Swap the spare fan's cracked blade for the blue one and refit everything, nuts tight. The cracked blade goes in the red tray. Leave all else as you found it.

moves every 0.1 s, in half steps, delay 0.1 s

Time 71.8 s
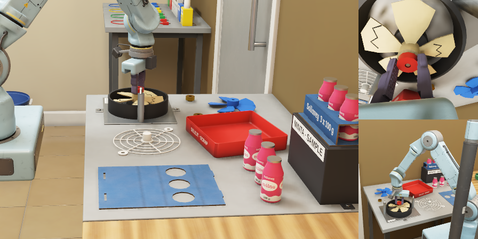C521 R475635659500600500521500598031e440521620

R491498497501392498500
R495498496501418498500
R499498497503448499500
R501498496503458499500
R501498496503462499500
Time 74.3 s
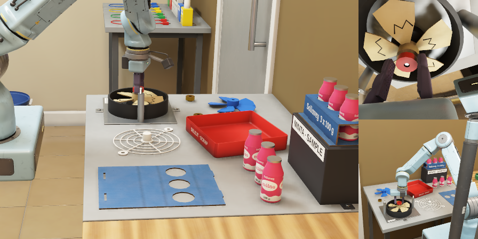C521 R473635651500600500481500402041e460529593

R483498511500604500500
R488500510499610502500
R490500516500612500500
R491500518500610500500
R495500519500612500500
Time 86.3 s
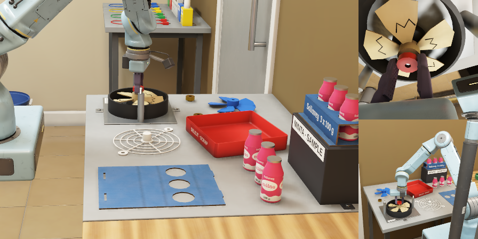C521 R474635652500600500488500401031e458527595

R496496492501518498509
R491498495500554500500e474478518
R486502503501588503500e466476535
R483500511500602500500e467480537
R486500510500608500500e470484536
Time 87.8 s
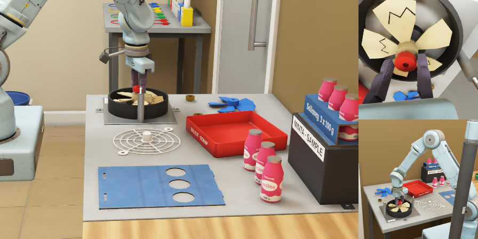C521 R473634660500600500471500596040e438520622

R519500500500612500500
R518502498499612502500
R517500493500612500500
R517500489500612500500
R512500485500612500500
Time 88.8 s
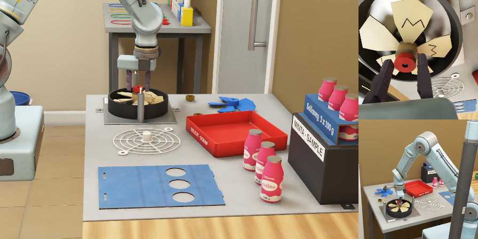C521 R479634654500600500596500471040e427523637

R491500490498578499500e477504522
R495500496500532500500
hold
R500500500
R500500500500498500486
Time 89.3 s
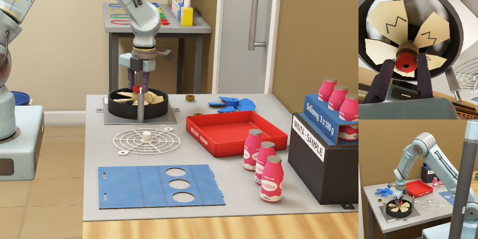C521 R478634653500600500579500439040e424523639

R499500502500492500500
R499500504500482500500
R502500505500452500500
R505500510500414500500
R502500511500392500493
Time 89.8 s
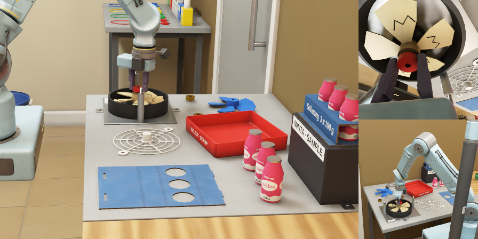C521 R478634655500600500596500473031e426523637

R502498513500388500504
R498498512500386500500
R496498511502388501500
R492498510502386501500
R491498507500386500500
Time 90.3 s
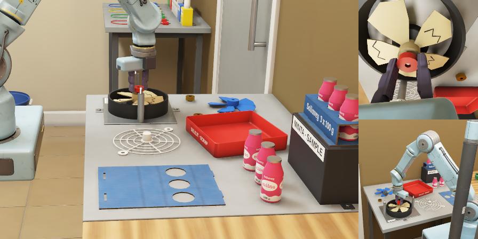C521 R477634659500600500570500571030e433521629

R490496505500386500500
R489496502501384498500
R489496500501386498500
R488496498500386500500
R489496494500386500500
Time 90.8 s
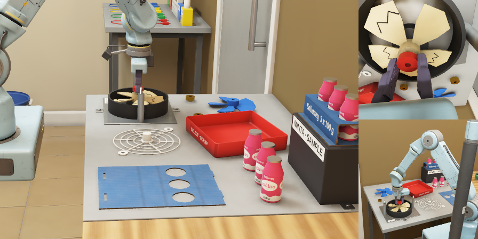C521 R473634659500600500471500596030e438520621

R488496491500386500500
R490494488500386500500
R492494487500388500500
R495494483502386501500
R498494482502386501500
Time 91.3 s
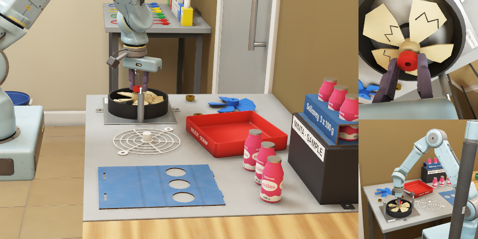C521 R471634657500600500402500520029e444520612

R502494484500386500500
R505500485501386498500
R507500486500392500500
R509498486500392500500e532516458
R513500488500392500500
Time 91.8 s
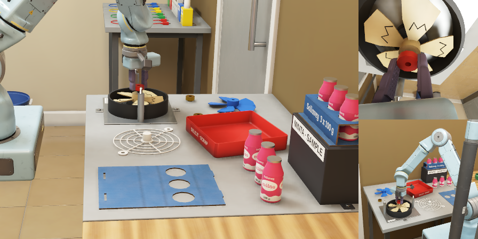C521 R471633653500600500434500425029e451523602

R514500490500394500500
R513500494500418500500
R508500496500460500500
hold
hold
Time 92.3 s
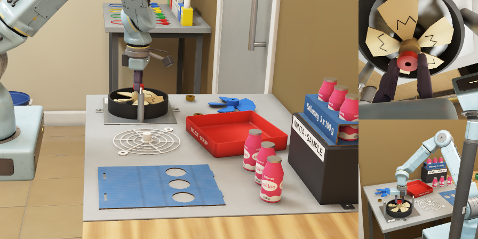C521 R473633652500600500488500401029e456526596

R503492497
R503482497
R503474499
R504472499500504500500
R519472500500520500500
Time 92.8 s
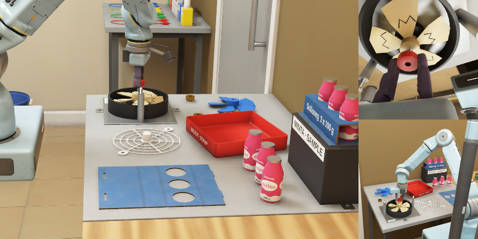C521 R474628652500600500487500401029e453523594

R540472502500542500500
R564482504500560500500
R585492505500570500500
R596502505500576500500
R595508507500578500500
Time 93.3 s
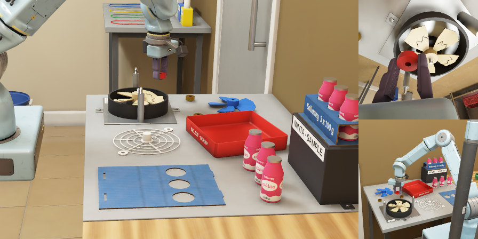C521 R493624653500600500436500423029e456526597

R590526509500576500500
R584546509498576499500
R565570509498576499500
R542584509500572500500
R521578508501558498500
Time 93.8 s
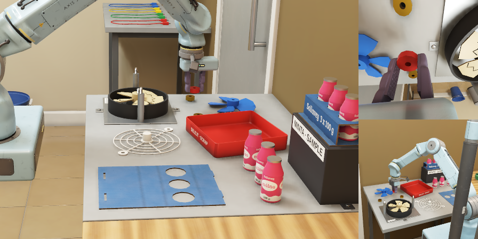C521 R512638655500600500401499485029e466541606

R509562505501544498500
R502540505500524500500
R499528502
R497514501
R498504499
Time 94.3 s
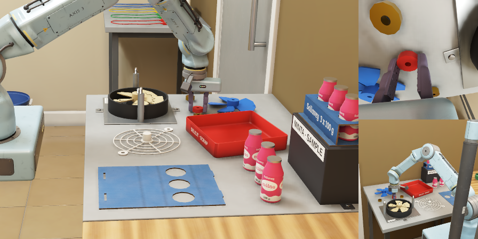C521 R513649656500600500400500506029e469547610

hold
hold
R500502500500500500515
hold
hold
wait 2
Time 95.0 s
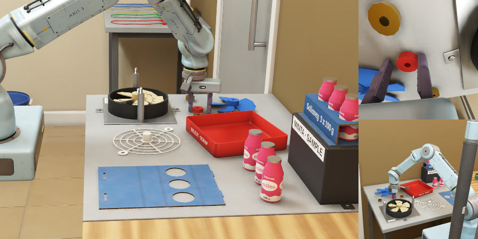C521 R513649656500600500400500506044e469547610

hold
R498490499500502500500
R494472500500504500500
R486448503500522500500
R478424509500550500500
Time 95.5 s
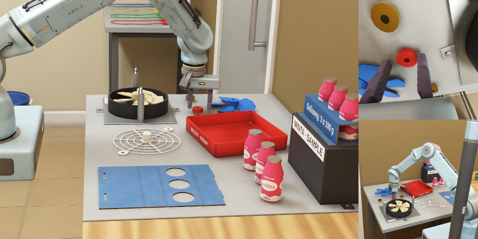C521 R512643656500600500401500513044e466543610

R457418514500570500500e449434507
R431432513499578502500e439432510
R412456513499580502500e432436518
R404478512498582499500e432444524
R403492509498580499500e435454527
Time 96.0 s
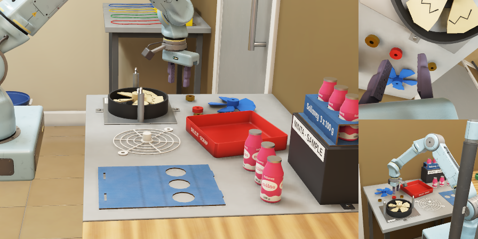C521 R493628660501600500435500576044e449525614

R406500508499578502500e437462528
R417506506499570502500
R439510503500554500500
R463512502500534500500
R485506501500514500500
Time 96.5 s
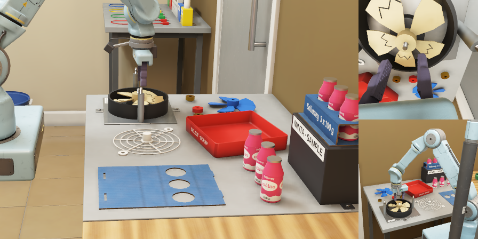C521 R474629661501600500485500599044e436518620

hold
R502500501499500502500
hold
R500500500
R498508499
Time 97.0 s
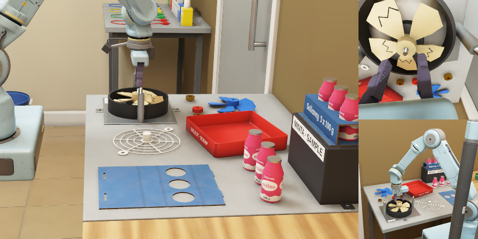C521 R474629661500600500487500599044e436519620

R497524501
R497536501
R498534499
R499526497
R499518496
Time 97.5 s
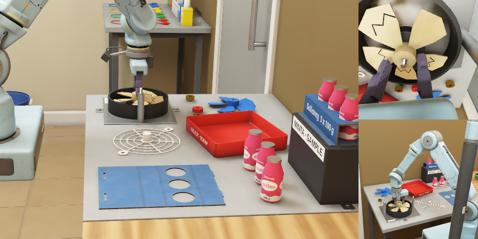C521 R473637661500600500487500599044e439522623

R500512494
hold
hold
hold
R500500500500500500484
hold
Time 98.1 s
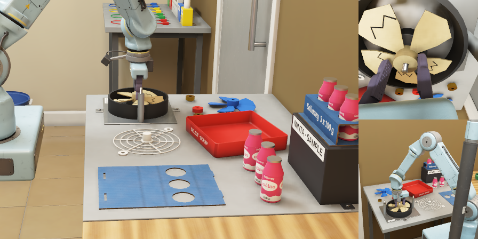C521 R473638660500600500487500599042e440523623

hold
hold
hold
hold
R499492502500500500490
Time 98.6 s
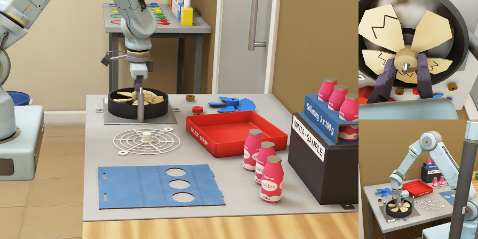C521 R473638660500600500487500599035e440523623

R499480502
R499468502
R499460502
R499454502
R499452502
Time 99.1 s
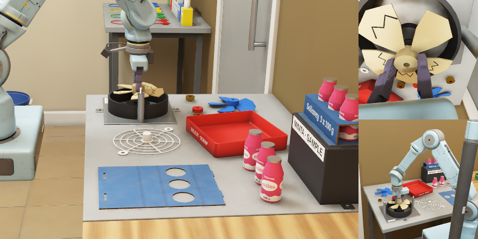C521 R473630660500600500487500599035e436518620

R503448497
R512444491
R530448477
R556464458
R574482444
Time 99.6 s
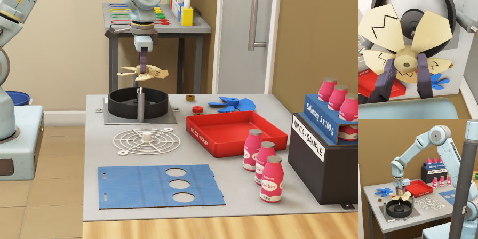C521 R480617655500600500487500599035e434514613

R580492438
R578498439
R579500439
R579500439
R580500438
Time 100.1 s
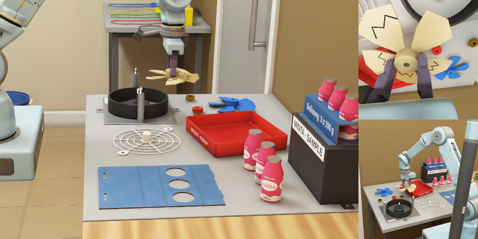C521 R499616640500600500487500599035e442516606

R579500439
R578500439
R577502441
R579504439
R577510441
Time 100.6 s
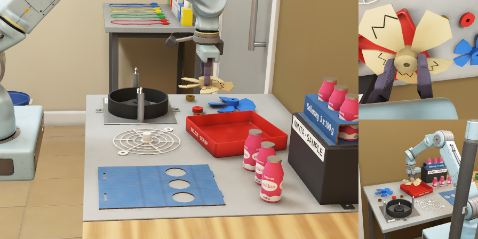C521 R521616623499600500487500599035e453524599

R575518440
R568538448
R554560458
R532568476501502498500
R512560490
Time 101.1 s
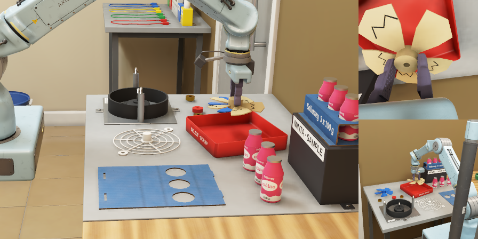C521 R538628609500600500487500599035e468539592

R501542498
R500518500
hold
R499500502
hold
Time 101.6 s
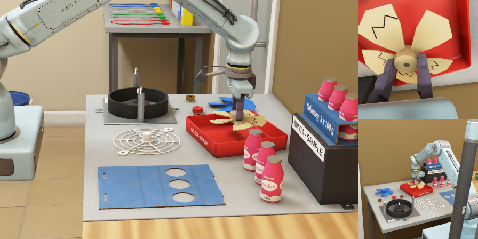C521 R539633608500600500487500599035e470542593

hold
R500520500
R500540500
R500546500
R498542499
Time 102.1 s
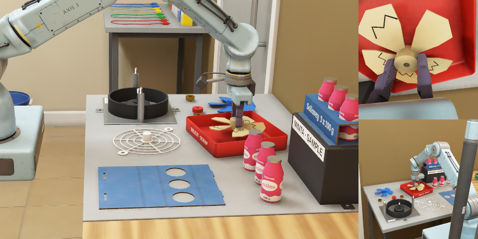C521 R539640609500600500487500599035e472545593

R498532499
R500522500
R500510500
hold
hold
R500500500
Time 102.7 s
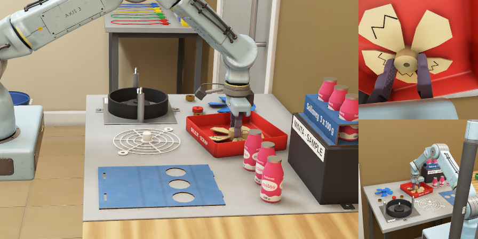C521 R538645608500600500487500599035e473548593

hold
hold
hold
R500500500500500500510
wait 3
R500494500
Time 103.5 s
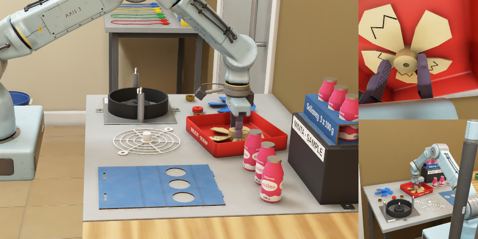C521 R538645608500600500487500599045e473547593

R501482504500496500500
R498466516500486500500
R496454539500470500500
R495456560500454500500
R497474580500446500500
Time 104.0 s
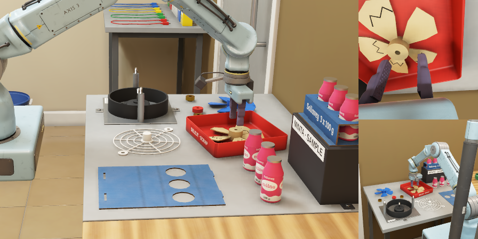C521 R538636617500600500466500594045e471544596

R499492591500446500500
R497500597500446500500
R499500597500444500500
R499500596500442500500
R500502594502444501500
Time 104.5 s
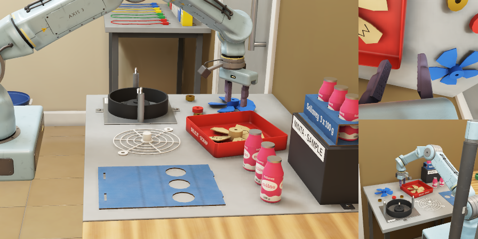C521 R538635642500600500423500564045e472551607

R500500594502444501500
R504500589500446500500
R503502591501446498500
R503508580501450498500
R502518554500460500500
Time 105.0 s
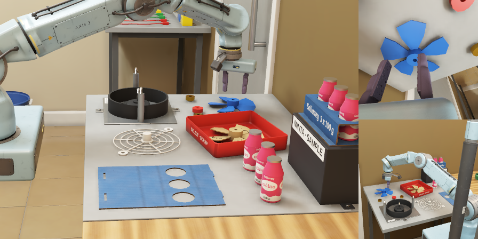C521 R538635667500600500401500517045e473565622

R502522530500472500500
R502514511
hold
R500500500500500500500
hold
hold
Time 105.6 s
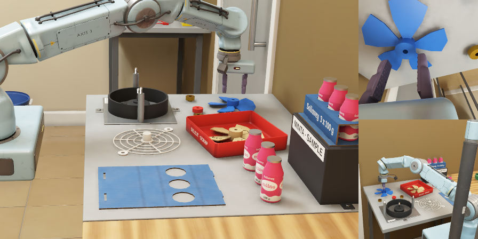C521 R539638671500600500400500504045e473571626

R501514498
R501528498
R501532498502500501500
R501526498
R504518499
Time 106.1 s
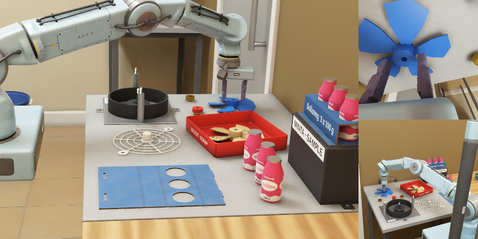C521 R539643671500600500400500504045e474573625

R506514500
hold
hold
R500500500
hold
R500500500500500500482
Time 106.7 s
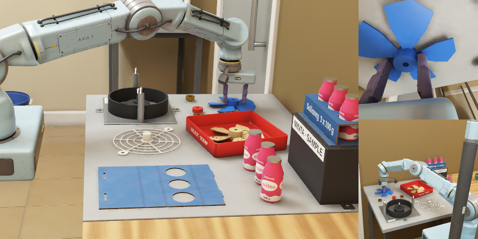C521 R540646670500600500400500504045e474576626

hold
hold
hold
hold
hold
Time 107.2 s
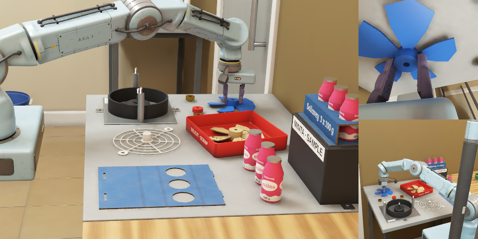C521 R540646670500600500400500504035e474575626

R500496500500500500490
R500476500
R498450499498502499500
R486426497498508499500
R471420498500516500500
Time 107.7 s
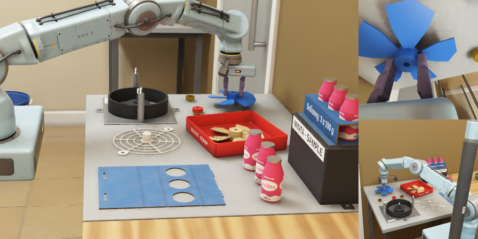C521 R538636670500600500400500507034e473569625

R453432496500528500500
R435454491500538500500
R421472488499544502500
R411482487499550502500
R407492487500554500500e451420482
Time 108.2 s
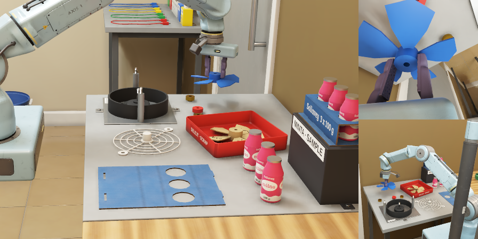C521 R520624668500600500410500543034e462543620

R407496487500556500500e452430487
R407498486499556502500
R407500486499556502500
R405502485499556502500
R408500484497556501500
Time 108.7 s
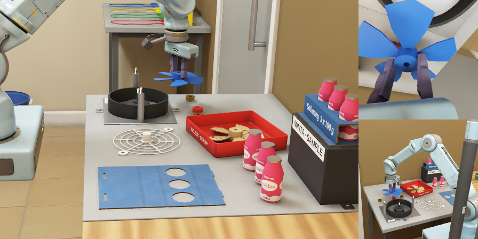C521 R495624664500600501444499583034e447525618

R411500482497556501500
R412502483500554500500
R429510485500544500500
R451518489500530500500
R477520494499518502500
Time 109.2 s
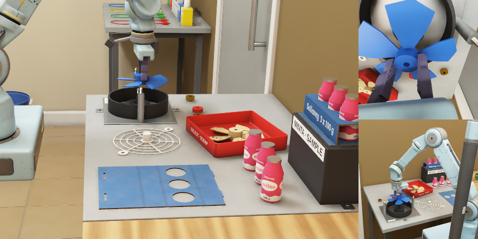C521 R475626660500600500482500598034e435517619

R492508499
hold
R500500500
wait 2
R502502501
R502504501
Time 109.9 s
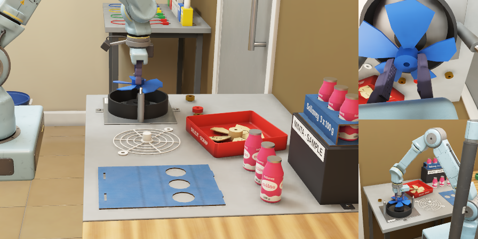C521 R473628660500600500487500599034e434517620

R502508501
R500510500
R500512500
R500510500
R500510500
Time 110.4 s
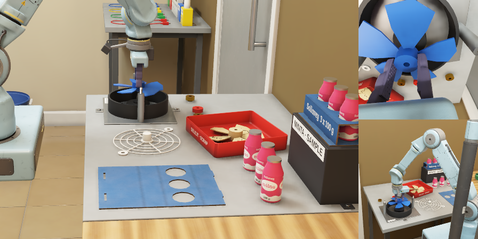C521 R473630660500600500487500599034e436518621

R500510500
R500512500
R500510500
R500510500
R498510499
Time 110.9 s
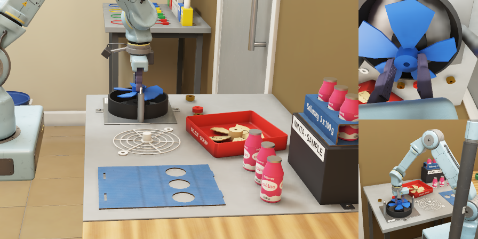C521 R473633660500600500487500599034e437520622

R498512499
R500510500
R500510500
R500510500
R500510500
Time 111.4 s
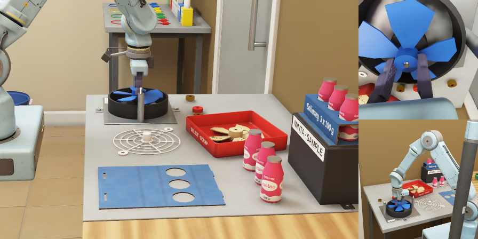C521 R473636660500600500487500599034e438521623

R500510500
R499510502
R499508502
R500504500
hold
